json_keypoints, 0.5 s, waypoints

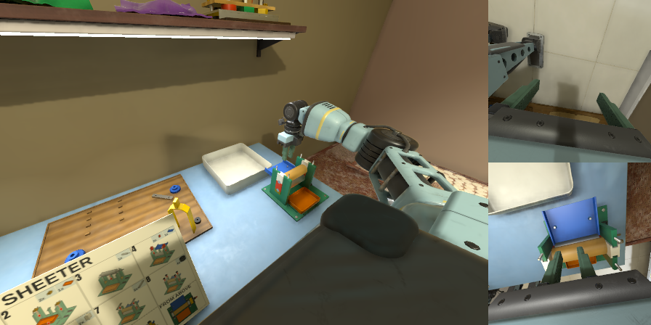R 499 -557 1029, -1 0 -100, 1 -100 0, 28. L 14 323 417, -1 0 -100, 2 100 0, 110. Base. Camera 106 -49 1443, 67 -46 -59, -57 -82 0
{"right": {"points": [500.4, -557.3, 1149.4, 499.2, -533.1, 1029.4, 499.5, -581.5, 1029.4]}, "left": {"points": [15.0, 324.0, 537.1, 15.0, 388.4, 416.8, 12.8, 258.4, 417.4]}, "base": [0.0, 0.0, 0.000]}

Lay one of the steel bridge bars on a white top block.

{"right": {"points": [500.2, -556.7, 1149.5, 499.2, -532.9, 1029.4, 499.5, -581.3, 1029.6]}, "left": {"points": [14.9, 324.0, 537.1, 14.9, 388.5, 416.8, 12.7, 258.5, 417.4]}, "base": [1.6, 0.0, 0.038]}
